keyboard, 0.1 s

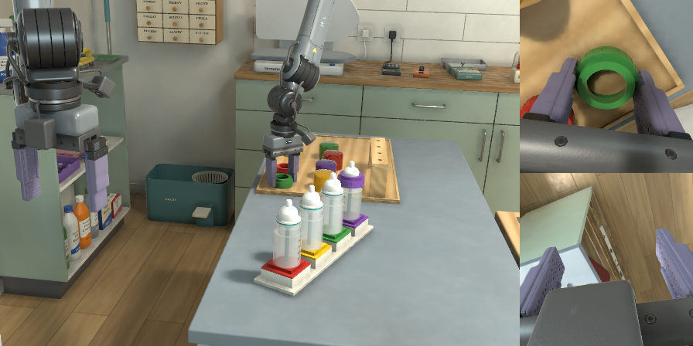R -256 324 780, 0 100 0, -95 0 32, 94. L 69 580 1532, 0 100 0, -85 0 -53, 56. Base. Camera 605, 1 35 94, 100 -2 0

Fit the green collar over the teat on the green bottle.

L> d1 r11 s5 x10
